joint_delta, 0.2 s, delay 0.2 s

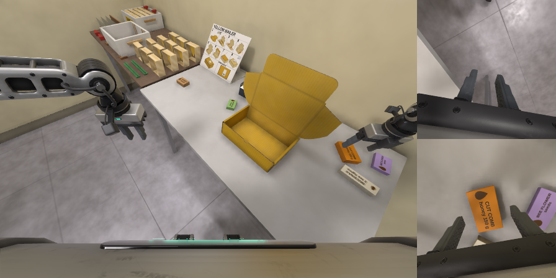R joints 65 73 -90 58 -82 58 -7, 418 -602 64, 13 -2 -99, -18 -98 0, 84. L joints 102 55 -117 113 -91 72 -124, 399 240 161, 0 0 -100, 0 100 0, 34. Torso joints 458. Base. Head 0 54. Camera 113 0 541, 58 0 -81, 0 -100 0

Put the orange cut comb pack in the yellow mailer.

R453458500447528457467500 B500500500
